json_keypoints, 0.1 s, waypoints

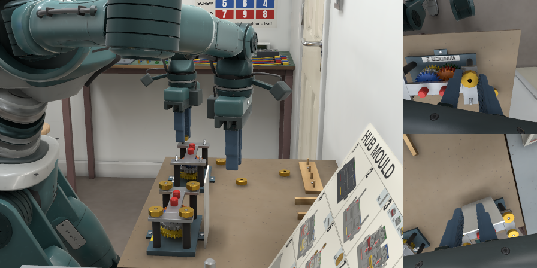R 370 -224 150, 0 0 -100, -29 -96 0, 21. L 294 141 91, 0 0 -100, 42 91 0, 25. Base. Camera 248 -1188 485, 6 96 -28, 100 -7 -1
{"right": {"points": [369.7, -223.6, 270.4, 376.0, -204.4, 150.3, 363.9, -243.5, 150.4]}, "left": {"points": [293.9, 141.1, 211.1, 303.5, 161.4, 91.1, 284.9, 120.8, 91.0]}, "base": [0.0, 0.0, 0.000]}

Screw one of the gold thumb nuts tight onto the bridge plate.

{"right": {"points": [369.7, -223.5, 270.4, 375.9, -204.3, 150.3, 363.9, -243.4, 150.4]}, "left": {"points": [293.8, 141.1, 208.1, 298.4, 150.1, 88.1, 290.1, 131.9, 88.1]}, "base": [0.3, -0.2, 0.000]}
